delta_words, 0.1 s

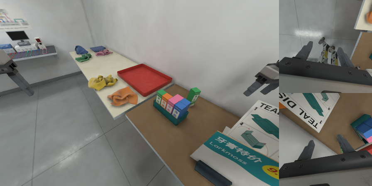R 509 257 311, 4 99 12, -99 5 -9, 70. L -387 186 208, 0 100 0, 87 0 50, 75. Base. Head 0 40. Camera 1354, 0 64 77, 100 0 0

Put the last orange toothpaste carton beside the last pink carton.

R right 55 up 3 near 28 tipaway 3 cw 7 tipright 1 open 1 L right 0 B500500500
